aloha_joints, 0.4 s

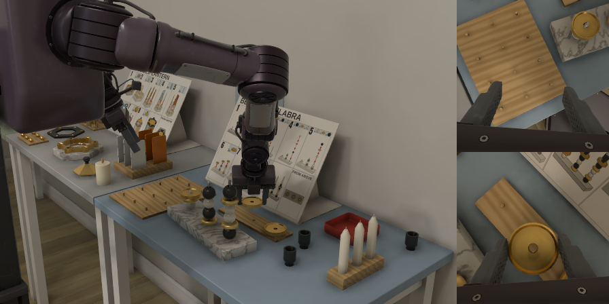R joints 75 23 -118 72 -26 -3 88, 575 -51 73, 29 36 -89, 78 -63 0, 57. L joints 79 84 -110 130 -37 -23 90, 394 247 197, 38 -23 -90, -51 -86 0, 70. Torso joints 919. Base. Camera -353 -1063 709, 60 72 -34, 77 -64 0
[1.372, 1.474, -1.913, 2.267, -0.654, -0.396, 1.574, 0.64, 1.307, 0.408, -2.060, 1.258, -0.455, -0.056, 1.538, 0.52, 0.919, 0.000, 0.000, 0.000]

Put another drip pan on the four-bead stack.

[1.374, 1.475, -1.912, 2.269, -0.658, -0.395, 1.576, 0.64, 1.454, 0.548, -2.027, 1.647, -0.582, -0.211, 1.676, 0.45, 0.918, 0.000, 0.000, 0.000]
